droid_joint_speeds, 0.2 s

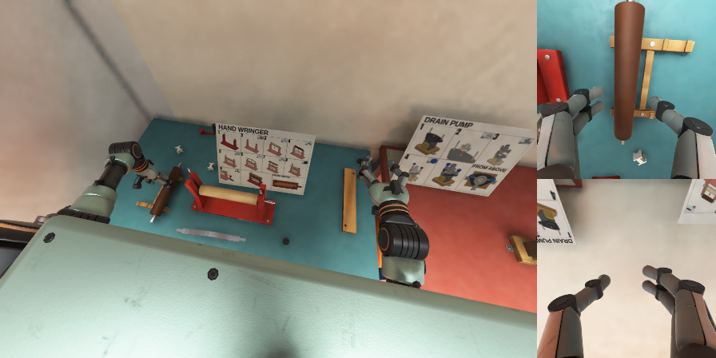R joints -29 5 137 -1 -29 -89, 482 -241 394, 98 2 -19, -3 100 -6, 44, tips 0 -31 146, 12 30 147, -12 30 146. L joints 8 41 62 42 -77 -109, 415 562 98, 0 0 -100, 0 100 0, 62, tips 0 40 145, 12 -39 146, -12 -39 147. Torso joints 916. Base. Camera 117 14 859, 48 9 -87, 19 -98 0

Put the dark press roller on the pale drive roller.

[0.01, 0.00, -0.01, 0.00, 0.00, 0.00, 0.65, 0.000, 0.000, 0.000, 0.000, 0.000, 0.000, 0.000, 0.000, 0.000, 0.09, -0.13, -0.25, -0.11, 0.14, -0.11, 0.51, 0.000, 0.000, 0.000, 0.000, 0.000, 0.000, 0.000, 0.000, 0.000, 0.000, 0.000, 0.000, 0.00]
